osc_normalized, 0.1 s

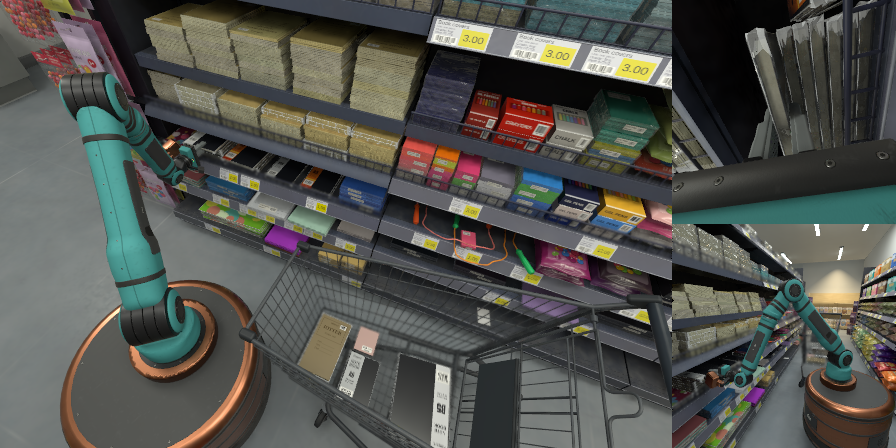R 753 521 597, 99 14 0, 0 0 -100, 14. Base. Camera -10 -597 1497, 57 29 -76, 50 -87 4

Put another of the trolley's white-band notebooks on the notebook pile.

[0.000, 0.000, 0.000, 0.000, 0.000, 0.000, 0.99, 0.000, 0.000, 0.000]
